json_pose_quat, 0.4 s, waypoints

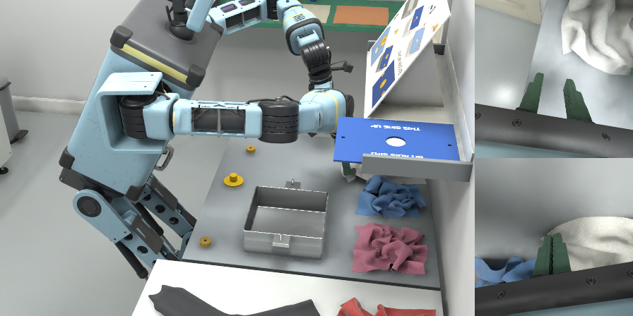R 583 -15 31, 17 0 -98, -4 100 0, 2. L 536 172 111, 30 0 -95, 0 -100 0, 31. Base. Camera 498 -1561 1041, -13 84 -53, 99 13 -2
{"right": {"position": [0.583, -0.015, 0.031], "rotation": [0.088, -0.018, 0.996, -0.001], "gripper": 0.002}, "left": {"position": [0.536, 0.172, 0.111], "rotation": [0.001, 0.988, 0.002, 0.153], "gripper": 0.031}, "base": [0.000, 0.000, 0.000]}

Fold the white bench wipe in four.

{"right": {"position": [0.562, -0.038, 0.031], "rotation": [0.085, 0.039, 0.996, -0.007], "gripper": 0.004}}
